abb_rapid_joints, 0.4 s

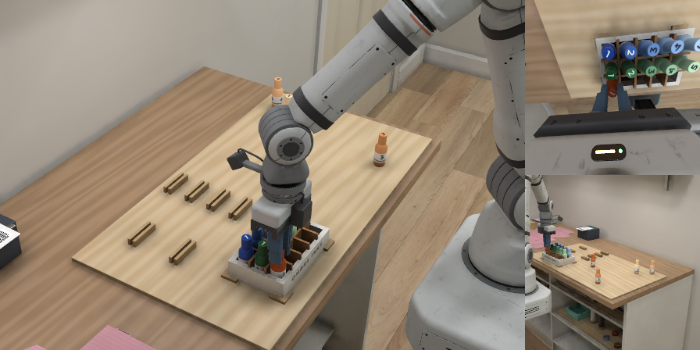R joints -44 14 122 0 44 41, 362 288 88, 0 0 -100, 4 -100 0, 16. Torso joints 405. Camera -103 1093 894, 43 -69 -58, -84 -55 3
MoveAbsJ [-43.6,14.3,122.1,0.1,43.8,41.1], vmax, fine, tool0;
g_MoveTo 15.8;
Set_torso [405.0];

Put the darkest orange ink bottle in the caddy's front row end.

MoveAbsJ [-43.6,14.8,122.3,0.1,43.1,41.1], vmax, fine, tool0;
g_MoveTo 29.8;
